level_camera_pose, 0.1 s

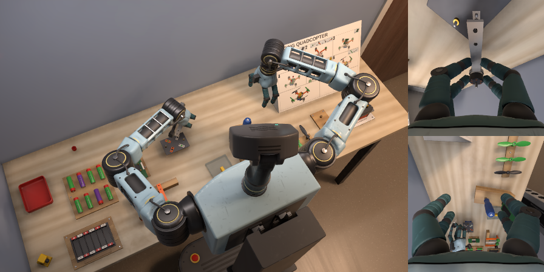R 250 1208 848, 0 100 0, 44 0 -90, 85, tips 19 -51 131, 19 50 131, -19 51 131, -19 -50 131. L -44 1400 840, 13 92 38, -93 -1 36, 10, tips 19 13 130, 19 -13 131, -19 -18 131, -19 20 131. Base. Camera 1477, 3 88 48, 100 -3 0
R562802462500600500544500410085t500500500i500500500m500500500r500500500 L489850460513592538407499536010t500500500i500500500m500500500r500500500 B500500500

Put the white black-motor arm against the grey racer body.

Ri500501500 L489851460513592538407499536000t500488495i500518491m500519492r500480492
